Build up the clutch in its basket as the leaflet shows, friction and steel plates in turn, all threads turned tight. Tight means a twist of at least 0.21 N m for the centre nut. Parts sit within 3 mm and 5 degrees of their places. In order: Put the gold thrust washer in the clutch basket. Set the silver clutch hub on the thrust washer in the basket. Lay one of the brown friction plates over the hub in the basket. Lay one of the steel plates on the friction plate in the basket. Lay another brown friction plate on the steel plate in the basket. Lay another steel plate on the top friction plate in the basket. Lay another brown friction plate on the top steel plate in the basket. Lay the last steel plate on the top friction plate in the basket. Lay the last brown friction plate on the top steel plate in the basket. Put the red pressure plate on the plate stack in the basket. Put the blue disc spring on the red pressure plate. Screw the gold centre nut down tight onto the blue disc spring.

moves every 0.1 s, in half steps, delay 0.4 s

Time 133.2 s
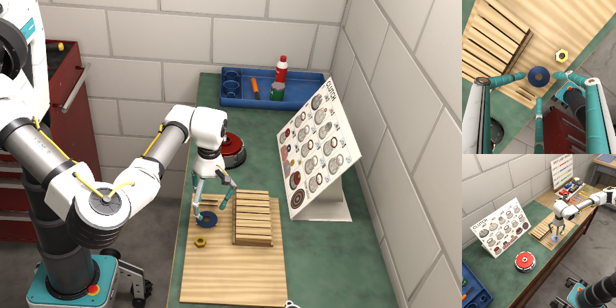C540 R498727457500600500400500491069t500459699i535521699m465521699e448651381

R497540503
R497530503500500500500
R497518503
hold
hold
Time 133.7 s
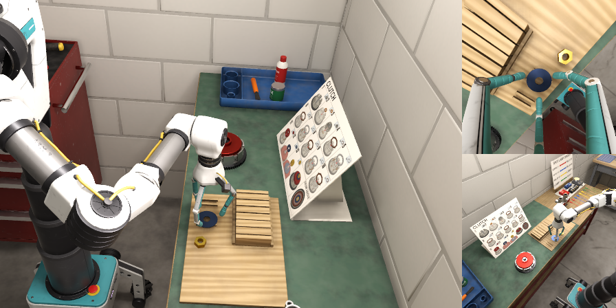C540 R498735457500600500400500491069t500459699i535521699m465521699e448654381

hold
Rt500503500i498498500m502498500
Rt500508500i493496500m507496500
Rt500512500i490494500m510494500
Rt500512500i490494500m510494500
Rt500502499i497497499m503498499
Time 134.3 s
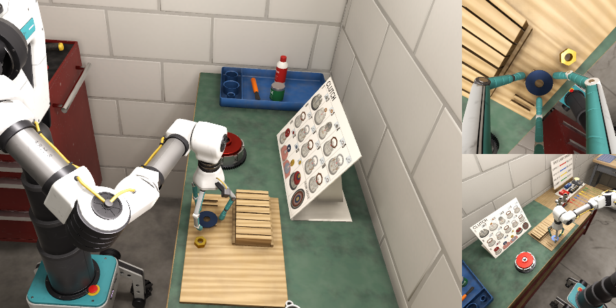C540 R498739457500600500400500491069t500459699i535521699m465521699e447656382

Rt500505498i492494498m508495498
Rt500508498i489493497m511493497
Rt500509499i487493498m512493498
R499500502t500510498i486492497m514493497
R496494502t500511498i484491497m515492497
